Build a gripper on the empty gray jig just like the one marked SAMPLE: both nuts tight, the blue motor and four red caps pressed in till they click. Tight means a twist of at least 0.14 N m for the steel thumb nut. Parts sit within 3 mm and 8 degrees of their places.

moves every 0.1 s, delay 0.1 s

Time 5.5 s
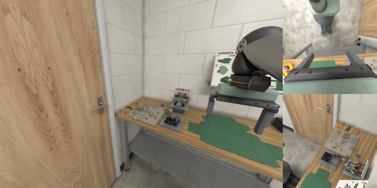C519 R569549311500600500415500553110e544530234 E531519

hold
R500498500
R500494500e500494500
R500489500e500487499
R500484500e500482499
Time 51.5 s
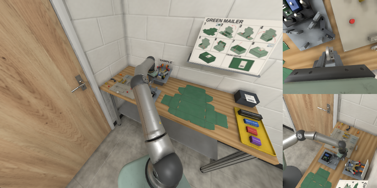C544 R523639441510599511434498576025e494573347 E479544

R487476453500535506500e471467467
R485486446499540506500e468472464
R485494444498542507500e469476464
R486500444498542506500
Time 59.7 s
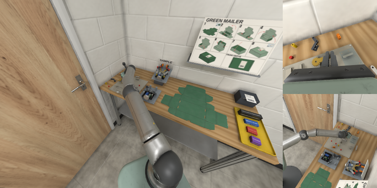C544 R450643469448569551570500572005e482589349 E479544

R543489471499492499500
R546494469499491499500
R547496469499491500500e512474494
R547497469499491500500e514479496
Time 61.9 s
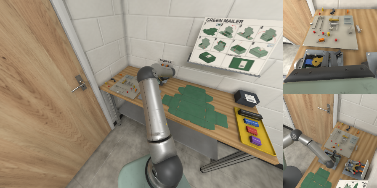C544 R515637425431568525534499594005e505562344 E479544

R499506500
R500506500
R501507500
R500508500
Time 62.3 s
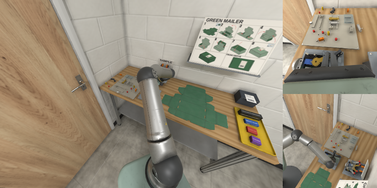C544 R515640425431568525534499594005e505564345 E479544

R500509500
R500508500
R500505500
hold
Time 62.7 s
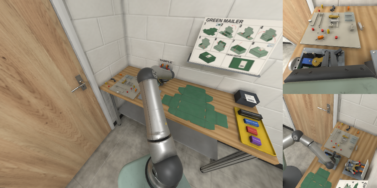C544 R515643425431568525534500594005e505565346 E479544

R500501500500500500500
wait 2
R500501500500500500510
R500501500500500500507
hold
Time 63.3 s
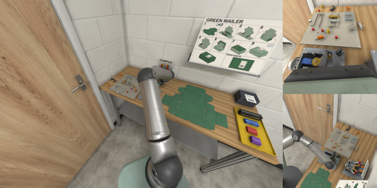C544 R515643425431568525534500594013e505565346 E479544

hold
hold
hold
R500493500
R497485502500500500540
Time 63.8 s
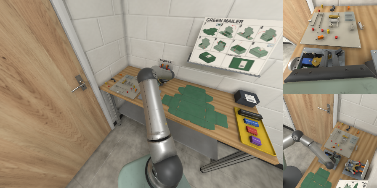C544 R515642425431568525534500594012e505564345 E479544

R483484509499501499540e488497495
R468488517498503497540
R457496522498503496540
R455501524499504496500
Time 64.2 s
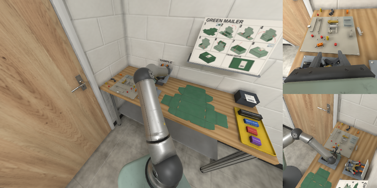C544 R503637432434571525537501593084e498564344 E479544

R452505525499504496500
R451505525498504496500e477517501
R453505525498504496500e479520503
R453506525499504496500e482521504
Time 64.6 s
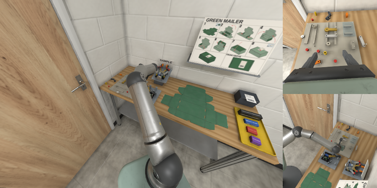C544 R482639443440576527542501591085e489571344 E479544

R453505525499504497500e485524505
R453505525499505497500
R455506524499505496500
R459506522499504497500
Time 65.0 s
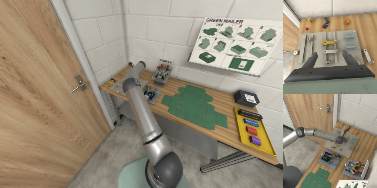C544 R462642454447580528548501588085e484583348 E479544

R472507516500502498500
R485507509500501499500
R494505504
R499504502
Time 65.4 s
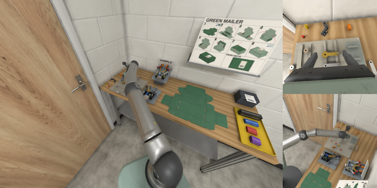C544 R453645459449581529550500587085e486592351 E479544

hold
hold
hold
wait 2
R499508501
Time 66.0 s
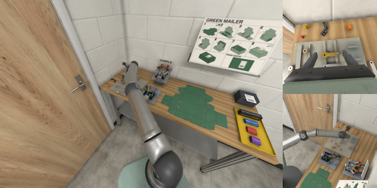C544 R453645459449581529550500587085e486592352 E479544

R497516501
R496519502
R495516502
R497510501
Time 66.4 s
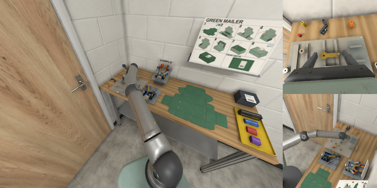C544 R452652460449581529550500587085e486596353 E479544

hold
R500500500
hold
R501500500500500500460
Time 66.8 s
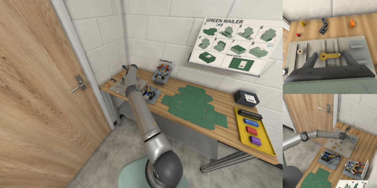C544 R451653460449581529550500587085e486596353 E479544

R500500500500500500460
R499500500500500500460
R500500500500500500490
R500500500500500500490
R500500500500500500490
hold
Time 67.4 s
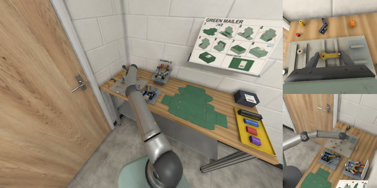C544 R451653460449581529550500587071e486596353 E479544

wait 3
R501491500
R503482498
R515472491500502500500
R527469483500505499500e483459479
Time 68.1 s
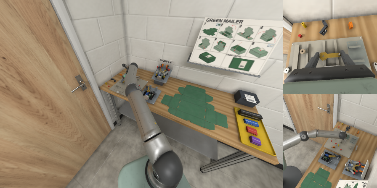C544 R454646458449581530551500586071e485590350 E479544

R539474475500507499500e482456475
R546484472499508499500
R550491470499508499500
R550496469499508499500
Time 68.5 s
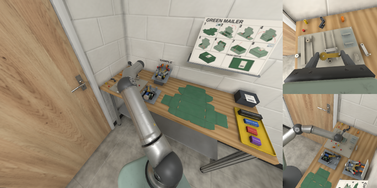C544 R473638446454581535560500580071e479571339 E479544

R550499469499509499500e500473482
R551499469499509500500e502477484
R550500469499508500500
R551500470500508500500
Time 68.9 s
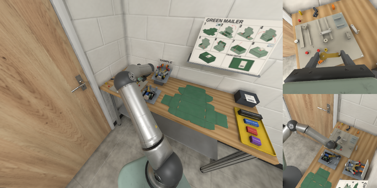C544 R494637432458581540570500571071e481560332 E479544

R551500470500509499500
R550500469500509500500e510484491
R548500470500508500500
R545501473500507500500
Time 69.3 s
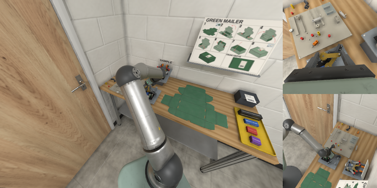C544 R516637418464581546579500562071e486551327 E479544

R533503481500505500500
R519506490500503500500
R507506496
R502503499
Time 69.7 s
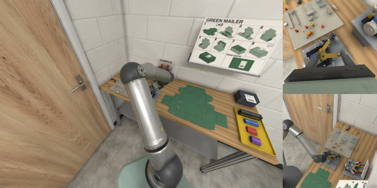C544 R525639413466581548582500558071e489549327 E479544

R500501500
hold
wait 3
R500502500
R500504500499501500500
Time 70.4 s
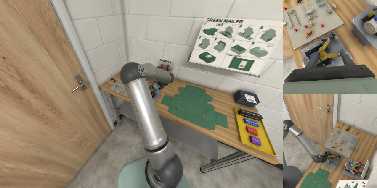C544 R525640413466581548582500558071e489550327 E479544

R500506500
R499506500500500500500
R500507500e497505504
R500509500
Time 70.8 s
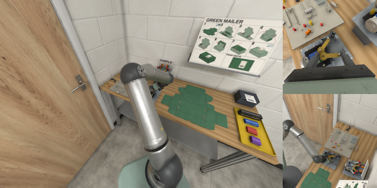C544 R525642413466581548582500557071e489551329 E479544

R500509500
R500507500
R500505500
hold
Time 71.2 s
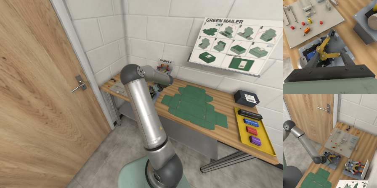C544 R525646413466581548582500557071e489553330 E479544

hold
R500501500500500500510
R500501500500500500507
hold
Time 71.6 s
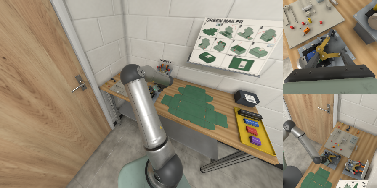C544 R525646413466581548582500557082e489553330 E479544

hold
hold
hold
R500492500
R499481500
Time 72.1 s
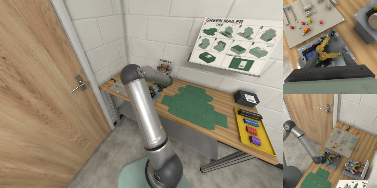C544 R525645413466581548582500557078e489552330 E479544

R498466502e500487486
R496456508500501500460e499487484
R491456521501502501460e498493490
R485462535503503501460e497501500
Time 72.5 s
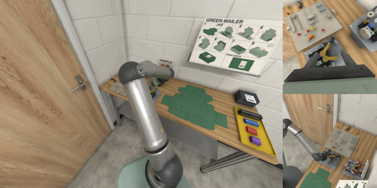C544 R523627417467580549583500556045e488547324 E479544

R480474545504504501473e495510509
R477484550504505502500e495517515
R476492552505506503500e496522520
R476497553505506503500e497525522
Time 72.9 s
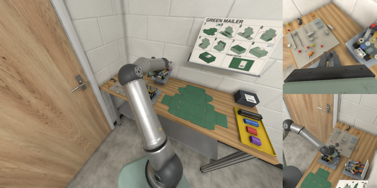C544 R514619438468577556587500550018e486554330 E479544

R476502553505505503500e499528524
R477507553505505503500e501532526
R478514551505505502500
R478520549505504502500
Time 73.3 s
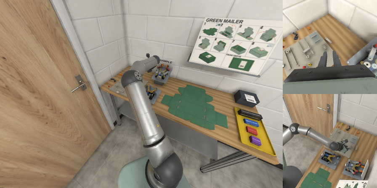C544 R504622461470572562590500543018e487568342 E479544

R480528545504504502500
R484536540503503502500
R488540531e510543521
R492538522502501501500
